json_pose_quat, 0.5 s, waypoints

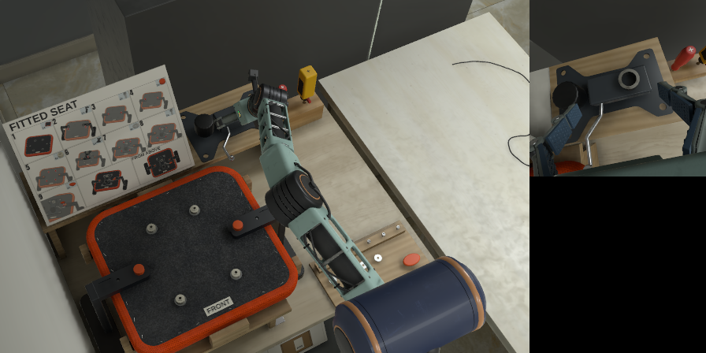R 818 -30 270, 54 0 -84, 1 -100 0, 130. Base. Camera -265 526 1865, 46 -27 -84, -47 -88 3
{"arm": {"position": [0.818, -0.030, 0.270], "rotation": [0.001, -0.959, -0.005, -0.283], "gripper": 0.130}, "base": [0.000, 0.000, 0.000]}

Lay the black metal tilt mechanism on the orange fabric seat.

{"arm": {"position": [0.821, -0.033, 0.234], "rotation": [0.000, -0.959, -0.001, -0.283]}}
